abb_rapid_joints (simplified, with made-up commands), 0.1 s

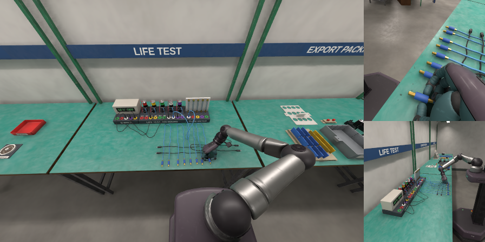R joints 62 87 62 95 -42 74 -73, 368 -43 -4, -45 -4 -89, -10 99 0, 8, tips 19 29 106, 18 59 107, 6 43 74, -10 40 66, -21 39 60. Torso joints 701. Base. Camera 20 150 786, 67 -2 -74, -3 -100 0
MoveAbsJ [62.3,86.7,62.4,95.5,-42.3,73.7,-73.3], v10, fine, tool0;
g_MoveTo 7.5;
Set_thumb [18.6,28.6,105.8];
Set_index [18.5,59.1,107.2];
Set_middle [6.5,43.2,74.0];
Set_ring [-10.0,39.9,66.2];
Set_little [-21.1,38.8,59.7];
Set_torso [701.2];
Set_base [0.0,0.0,0.0];

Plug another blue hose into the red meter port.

MoveAbsJ [62.3,86.9,62.0,95.2,-42.7,73.7,-73.5], v40, fine, tool0;
g_MoveTo 0.0;
Set_thumb [19.6,47.8,97.2];
Set_index [22.0,43.4,97.6];
Set_middle [6.5,43.2,71.0];
Set_ring [-10.0,39.9,63.2];
Set_little [-20.6,38.8,56.7];
Set_base [0.0,-0.1,0.0];
